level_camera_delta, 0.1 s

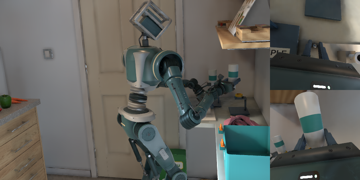R 576 416 1765, 78 -25 57, 59 0 -81, 55. L 495 649 1972, 60 77 -22, -35 -1 -94, 23. Base. Camera 675, -2 24 97, 100 6 0

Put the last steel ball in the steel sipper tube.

R500500500500500500497 L500500500500500500486 B500500500
